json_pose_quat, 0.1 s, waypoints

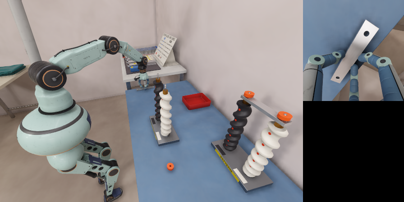R 592 240 15, 0 0 -100, 32 95 -1, 28, tips 0 -28 147, 14 11 146, -16 12 145. Base. Camera 78 -774 619, 41 72 -56, 84 -53 -7
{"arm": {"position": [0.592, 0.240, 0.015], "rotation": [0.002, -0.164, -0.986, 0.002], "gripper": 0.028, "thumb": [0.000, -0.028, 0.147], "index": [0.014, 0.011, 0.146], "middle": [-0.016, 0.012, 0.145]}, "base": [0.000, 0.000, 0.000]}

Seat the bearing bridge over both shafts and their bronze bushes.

{"arm": {"position": [0.592, 0.240, 0.021], "rotation": [0.001, -0.170, -0.985, 0.001], "gripper": 0.012, "thumb": [0.000, -0.019, 0.143], "index": [0.010, 0.004, 0.143], "middle": [-0.014, 0.007, 0.144]}, "base": [0.000, -0.001, 0.000]}
